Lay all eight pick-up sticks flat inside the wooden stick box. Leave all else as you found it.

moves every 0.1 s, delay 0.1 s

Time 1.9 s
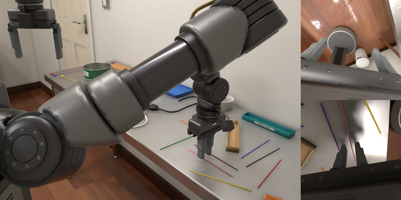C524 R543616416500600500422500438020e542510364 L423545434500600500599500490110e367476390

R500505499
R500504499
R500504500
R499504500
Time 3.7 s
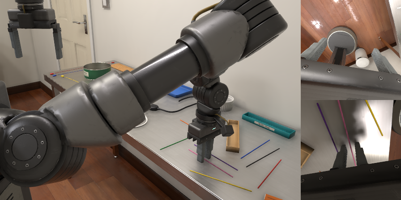C524 R543618416500600500422500438018e543512364 L423545434500600500599500490110e367476390

hold
hold
R500497501
R500492501
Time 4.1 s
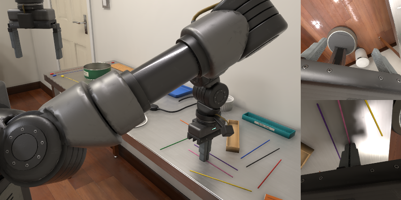C524 R543618416500600500422500438001e543512364 L423545434500600500599500490110e367476390

R502483502500496500500
R505472504500489500500
R509470509500481500500
R513478513500472500500
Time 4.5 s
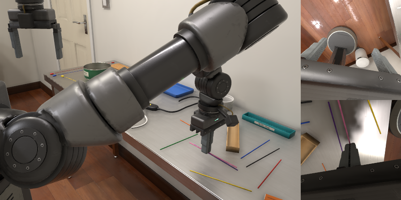C524 R545610417500600501428500430001e541508363 L423545434500600500599500490110e367476390

R516488515499465500500
R517496516500463500500
R518499516500462500500
R518500516500462500500
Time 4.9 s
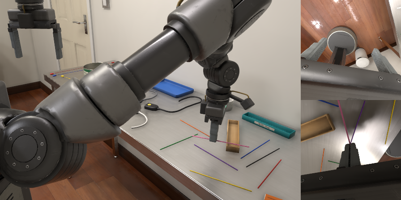C524 R551606423500600500470500405001e537504368 L423545434500600500599500490110e367476390

R518500516500462500500
R517500516501463500500
R517500516501463500500
R518500516501462500500
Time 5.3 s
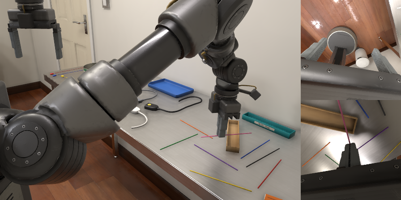C524 R559606430499600500524500403001e532505377 L423545434500600500599500490110e367476390

R517500516501463500500
R517500516501463500500
R517500516500463499500
R518500516500463499500
